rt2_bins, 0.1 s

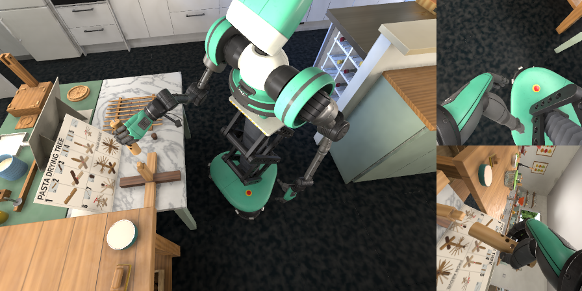R 563 -150 1095, 63 -59 -50, 71 69 9, 30, tips 16 23 124, 21 69 125, 4 67 125, -12 66 121, -27 66 109. L -1 282 520, -5 -69 -72, -48 -62 62, 96, tips 15 12 123, 21 -106 124, 4 -106 125, -13 -107 122, -28 -104 102. Base. Camera 517 429 1718, -29 -44 -85, -81 59 -3

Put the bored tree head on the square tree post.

0 133 132 123 130 128 135 213 127 128 128 128 128 128 128 128 128 128 128 128 128 128 128 128 128 128 128 128 128 0 128 128 128 128 128 128 128 128 128 128 128 128 128 128 128 128 128 128
